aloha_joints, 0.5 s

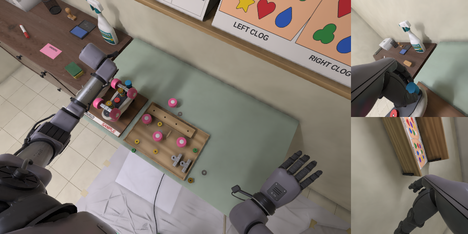R joints -26 0 136 123 21 -151, 444 -255 299, 75 -49 -44, 58 16 80, 96, tips 15 -12 123, 26 105 124, 5 106 125, -16 106 122, -40 102 103. L joints 7 38 86 4 -77 67, 463 604 169, 0 -1 -100, -41 -91 1, 23, tips 15 -25 124, 22 -64 125, 5 -62 125, -12 -43 56, -28 -40 51. Torso joints 602. Base. Head 33 69. Camera 207 30 869, 30 20 -93, 54 -84 0
[0.113, 0.655, 1.504, 0.073, -1.348, 1.164, 0.24, 0.015, -0.025, 0.124, 0.022, -0.064, 0.125, 0.005, -0.062, 0.125, -0.012, -0.043, 0.056, -0.028, -0.040, 0.051, -0.461, 0.006, 2.373, 2.153, 0.365, -2.635, 1.00, 0.015, -0.012, 0.123, 0.026, 0.105, 0.124, 0.005, 0.106, 0.125, -0.016, 0.106, 0.122, -0.040, 0.102, 0.103, 0.602, 0.000, 0.000, 0.000, 0.575, 1.201]

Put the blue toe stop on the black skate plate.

[0.114, 0.646, 1.488, 0.064, -1.333, 1.164, 0.09, 0.016, -0.037, 0.122, 0.022, -0.059, 0.124, 0.005, -0.057, 0.123, -0.012, -0.042, 0.056, -0.027, -0.040, 0.051, -0.461, 0.007, 2.373, 2.153, 0.365, -2.635, 1.00, 0.015, -0.012, 0.123, 0.026, 0.105, 0.124, 0.005, 0.106, 0.125, -0.016, 0.106, 0.122, -0.040, 0.102, 0.103, 0.602, 0.000, 0.000, 0.000, 0.572, 1.200]
